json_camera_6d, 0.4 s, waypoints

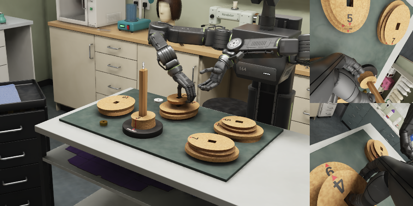R 131 -17 1835, -5 93 37, 85 23 -47, 33, tips 13 15 104, 18 60 105, 4 60 105, -10 57 102, -23 69 92. L 186 -90 1680, -89 17 -43, -4 -95 -30, 45, tips 13 -10 105, 18 -68 105, 3 -68 106, -11 -68 102, -23 -70 92. Base. Camera 1591, 2 -93 -36
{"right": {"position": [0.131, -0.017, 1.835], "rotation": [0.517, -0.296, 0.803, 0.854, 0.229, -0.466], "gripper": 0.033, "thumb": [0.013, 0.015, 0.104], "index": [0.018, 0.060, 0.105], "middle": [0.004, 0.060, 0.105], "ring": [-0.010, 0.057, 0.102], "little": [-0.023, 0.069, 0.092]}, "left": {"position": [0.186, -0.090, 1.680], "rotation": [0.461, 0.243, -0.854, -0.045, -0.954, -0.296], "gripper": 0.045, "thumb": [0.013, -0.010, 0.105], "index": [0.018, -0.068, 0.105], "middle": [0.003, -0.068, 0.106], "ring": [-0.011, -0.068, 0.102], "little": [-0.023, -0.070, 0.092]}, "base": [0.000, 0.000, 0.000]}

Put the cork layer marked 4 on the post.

{"right": {"position": [0.130, -0.033, 1.814], "rotation": [0.694, -0.245, 0.677, 0.719, 0.289, -0.633], "gripper": 0.017, "thumb": [0.014, 0.025, 0.102], "index": [0.017, 0.053, 0.104], "middle": [0.003, 0.058, 0.105], "ring": [-0.010, 0.055, 0.102], "little": [-0.023, 0.068, 0.092]}, "left": {"position": [0.225, -0.120, 1.676], "rotation": [0.555, 0.238, -0.797, 0.024, -0.962, -0.271], "gripper": 0.045, "thumb": [0.013, -0.010, 0.105], "index": [0.018, -0.068, 0.105], "middle": [0.003, -0.068, 0.105], "ring": [-0.011, -0.068, 0.102], "little": [-0.023, -0.070, 0.092]}, "base": [0.000, 0.000, 0.000]}
